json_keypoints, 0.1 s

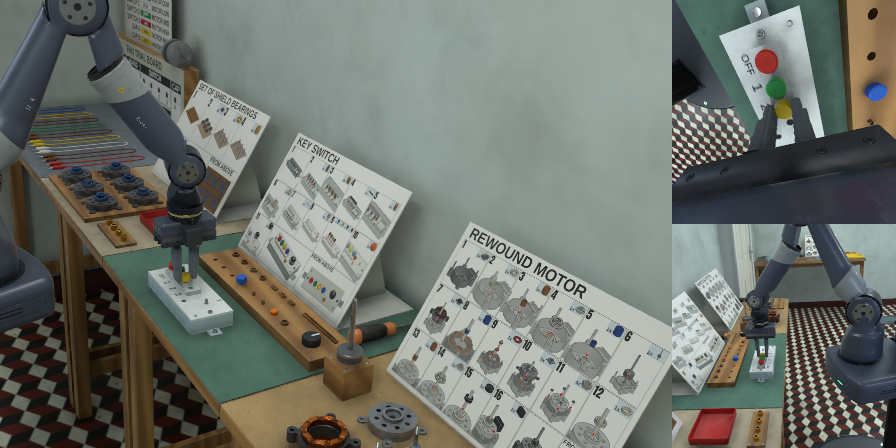R 384 -187 62, 0 0 -100, 97 -26 0, 21. Base. Camera -453 -1259 747, 71 59 -38, 66 -75 8
{"arm": {"points": [383.6, -187.2, 181.8, 364.2, -181.6, 61.8, 403.4, -192.3, 61.9]}, "base": [0.0, 0.0, 0.000]}

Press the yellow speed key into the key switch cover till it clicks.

{"arm": {"points": [383.1, -187.0, 182.4, 373.7, -184.2, 62.3, 393.0, -189.5, 62.4]}, "base": [-0.2, -0.2, 0.000]}
